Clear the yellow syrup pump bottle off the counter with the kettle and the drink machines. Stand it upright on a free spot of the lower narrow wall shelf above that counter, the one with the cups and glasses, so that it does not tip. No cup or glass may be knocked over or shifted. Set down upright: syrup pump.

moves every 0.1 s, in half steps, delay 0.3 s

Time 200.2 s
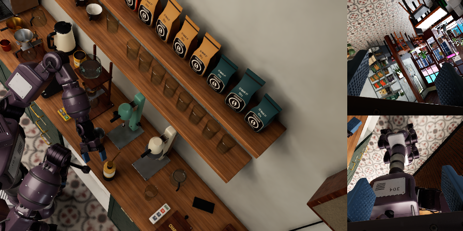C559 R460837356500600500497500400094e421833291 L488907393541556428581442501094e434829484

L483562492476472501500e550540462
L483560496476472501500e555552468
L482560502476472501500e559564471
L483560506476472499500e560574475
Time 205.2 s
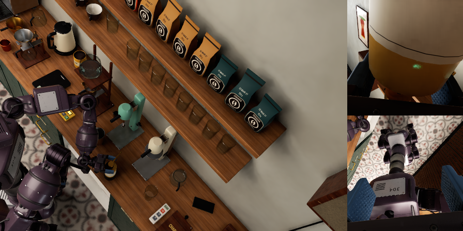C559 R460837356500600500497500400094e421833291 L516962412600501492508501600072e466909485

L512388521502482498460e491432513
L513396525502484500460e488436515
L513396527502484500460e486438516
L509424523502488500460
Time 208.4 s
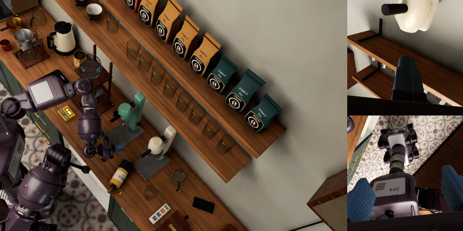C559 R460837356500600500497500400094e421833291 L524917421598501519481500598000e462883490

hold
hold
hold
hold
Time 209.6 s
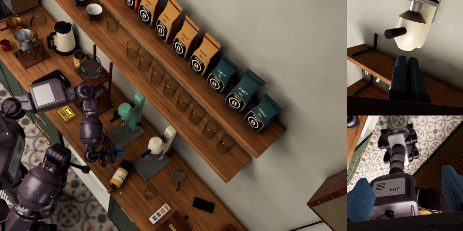C559 R460837356500600500497500400094e421833291 L526929416595518526472506596018e466892483

L507562469483484528540
L503558470483484528500
L501556472483482526500
L501554474481482526500
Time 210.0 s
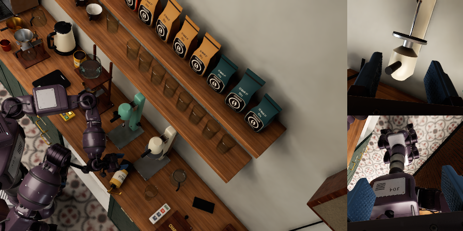C559 R460837356500600500497500400094e421833291 L528944409585541533459511591075e469903473

L500550478481484526500e501528472
L498546480481484526500
L494546483481484524500
L492546483481484524500
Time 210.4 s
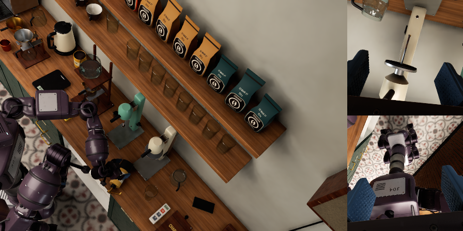C559 R460837356500600500497500400094e421833291 L529956403570561537445513583094e469911466

L491542487481484524500
L491542491479484525500
L489540493479484525500
L487538495479484525500
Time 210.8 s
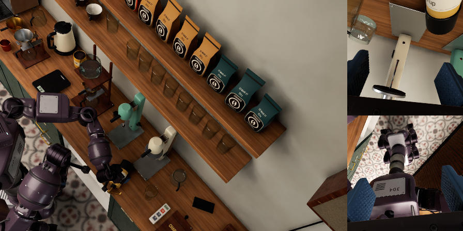C559 R460837356500600500497500400094e421833291 L527965400555576535434513574094e469916462

L486536498479484525500
L486534498479484525500
L486532500479484525500
L486528502478486523500
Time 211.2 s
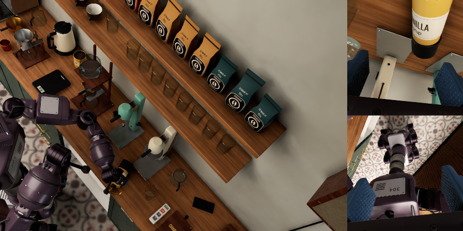C559 R460837356500600500497500400094e421833291 L525974398535590527424511564094e468923461

L488524501480488520500
L490522501482488518500
L490518501484490516500
L492514501487492513500
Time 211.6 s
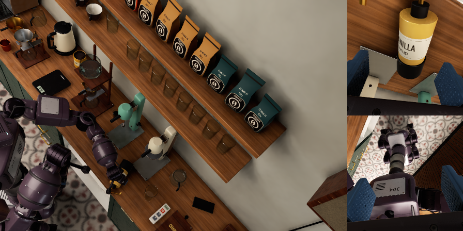C559 R460837356500600500497500400094e421833291 L522981398514598513415505552094e466930463

L496506500493496507500
hold
hold
L498526500
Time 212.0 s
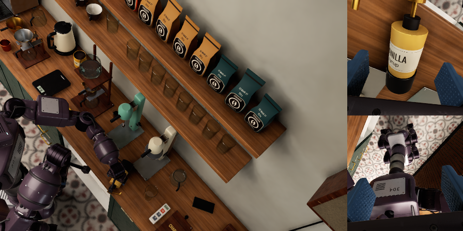C559 R460837356500600500497500400094e421833291 L520985398502600503411500545094e464933464

L496556502500498502500
L496576502
L500580502
L500578502
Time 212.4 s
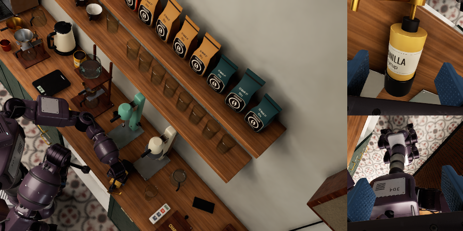C559 R460837356500600500497500400094e421833291 L520987398502600503411501545094e464934464

L500566502
L500552500
L500536502
L500520500
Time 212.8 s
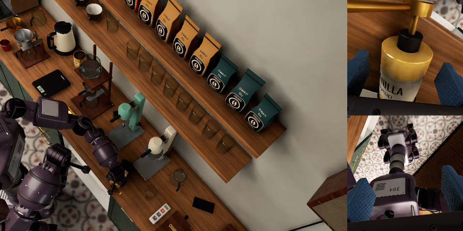C559 R460837356500600500497500400094e421833291 L519999399501600503410499544094e461943459

hold
hold
hold
L500500500498500500460
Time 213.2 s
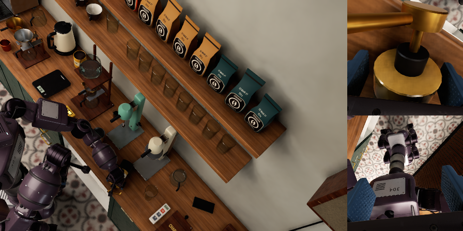C559 R460837356500600500497500400094e421833291 L519999399501600503410500544094e460945457

L500500500498500500460
L500500502500500500460
hold
L500498500500500500460
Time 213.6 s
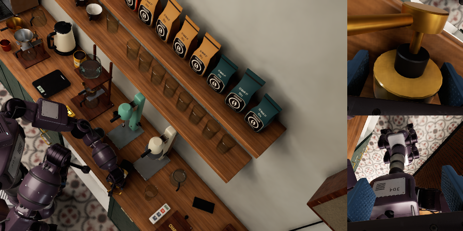C559 R460837356500600500497500400094e421833291 L519999399501600502410500544094e459945458

L500500500500500500460
L500500500500500500490
L500500500500500500490
L500488498500500500490
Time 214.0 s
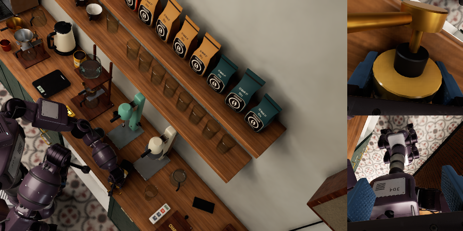C559 R460837356500600500497500400094e421833291 L519999399501600503410500544071e460945458

L500468498
L500440496500498502500
L497414492498492504490e520460516
L496398484497484508490
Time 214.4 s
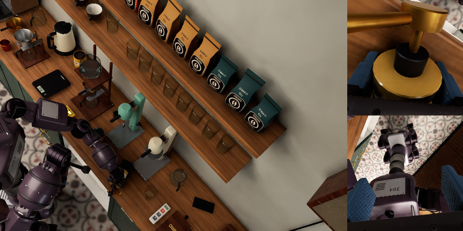C559 R460837356500600500497500400094e421833291 L519999399500600501410499545071e460945459

L498386480493476513490
L501386472492472515500
L505390469494470515500
L508394465493470513500
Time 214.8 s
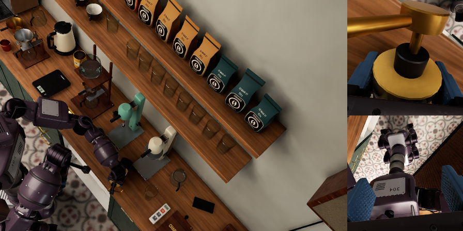C559 R460837356500600500497500400094e421833291 L518994396494600497407496537071e463938462

L516394466493468511500
L523394473495466511500
L528394481495466509500
L533392486497466506500
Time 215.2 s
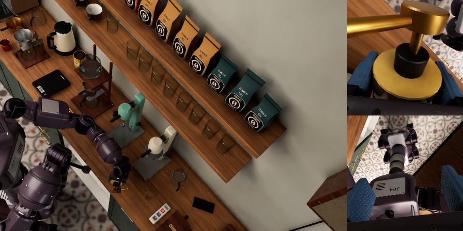C559 R460837356500600500497500400094e421833291 L520973390485598485402487514071e466930457

L536390494498466504500
L538388500498466504500
L539390508498466502500
L536392514500466500500e507424491
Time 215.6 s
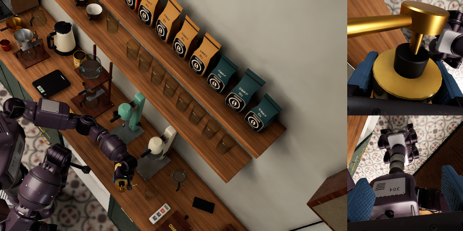C559 R460837356500600500497500400094e421833291 L525954386483595475402481492071e468922453

L534392520502466498500
L535390526504468496500
L533392528503468494500
L530394533503468494500
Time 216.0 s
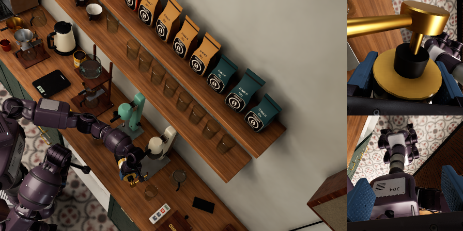C559 R460837356500600500497500400094e421833291 L535929387491594467409479465071e470904450

L528394537503468494500
L527394543503468492500
L523396544505468489500
L519396548505468487500
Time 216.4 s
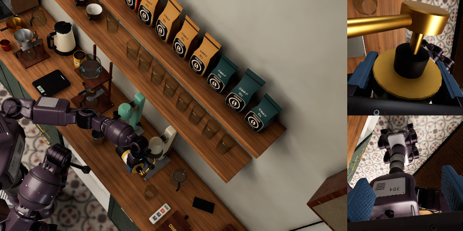C559 R460837356500600500497500400094e421833291 L543907393504594466419483444071e470890450

L516396553505470487500
L512398557505470487500
L509400559504468485500
L505402562504468485500e480444522
